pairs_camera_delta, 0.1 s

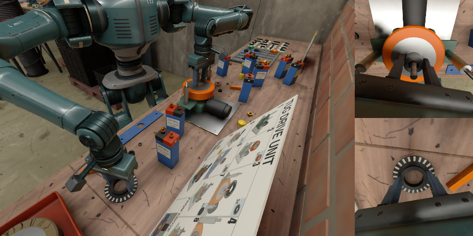R -161 185 460, -2 77 64, -96 -19 21, 55. L 95 -155 701, -1 77 64, -75 42 -52, 39. Base. Camera 1315, 1 -77 -64

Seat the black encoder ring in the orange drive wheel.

R: position x=+1 y=-11 z=-9 grip=-9 | L: position x=+0 y=+0 z=+1 rotation rx=+0.2 ry=-0.3 rz=+0.3 grip=+15
